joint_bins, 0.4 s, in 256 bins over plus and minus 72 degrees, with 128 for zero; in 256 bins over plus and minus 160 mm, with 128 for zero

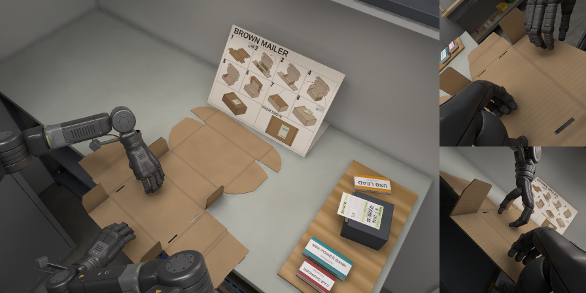R joints 72 -1 -124 117 1 -102 119, 321 88 859, 42 11 -90, 87 23 44, 40, tips 15 19 124, 21 74 125, 3 74 125, -12 75 122, -28 77 109. L joints 63 33 -65 66 100 -82 -75, 498 169 868, -5 5 -100, 20 98 4, 44, tips 15 -16 124, 21 -76 125, 4 -74 124, -13 -78 121, -28 -80 109. Torso joints 331. Base. Camera 184 -390 1832, 48 38 -79, 64 -77 1

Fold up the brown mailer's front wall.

126 133 134 128 125 131 121 105 128 128 128 128 128 128 128 128 128 128 128 128 128 128 128 128 128 128 128 128 128 128 127 128 128 128 128 127 128 128 126 129 128 128 128 128 128 128 127 128 128 128
